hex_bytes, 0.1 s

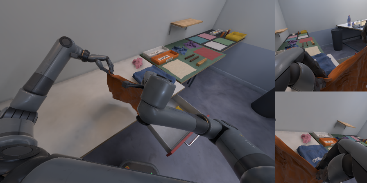R 31 334 325, -20 93 30, 29 -24 93, 0, tips 14 42 124, 24 49 125, 6 53 125, -13 48 121. L -161 344 454, 45 85 -29, -78 21 -58, 0, tips 15 -43 122, 24 -50 125, 6 -50 126, -13 -48 121. Base. Head 9 49. Camera 1437, 0 75 66, 100 0 0

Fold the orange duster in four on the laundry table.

800800800800800800FFF800800800800800800800800800800800800800800800800800800FEA800800800800800800800800800800800800800800800800800
